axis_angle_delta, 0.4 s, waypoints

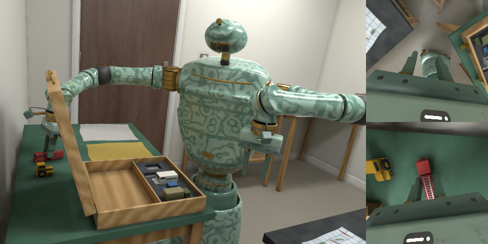R 588 -458 30, 17 -5 -98, -36 -93 -1, 25. L 482 249 138, 1 0 -100, 4 -100 0, 44. Base. Camera 1248 352 464, -88 -39 -26, -44 89 12

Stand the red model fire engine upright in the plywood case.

right position: 0.0 0.0 1.4; gripper: 2.2
left position: 0.0 0.0 0.0
base: 0.0 0.0 0.0
